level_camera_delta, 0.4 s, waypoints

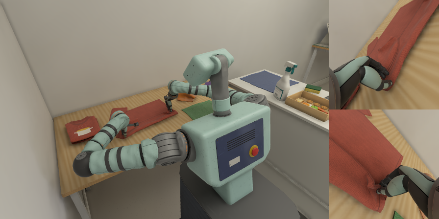R 9 721 1092, 12 97 -23, -47 26 84, 0, tips 12 30 106, 18 41 105, 4 41 107. L -261 727 858, 0 100 0, 33 0 -94, 14, tips 13 -26 104, 18 -52 106, 4 -53 106. Base. Camera 1523, -2 55 84, 100 4 0

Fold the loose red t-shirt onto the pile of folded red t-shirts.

R508499499t505538479i497477486m501486491 L499480502500500500499t500500500i500500499m500500500 B500500500
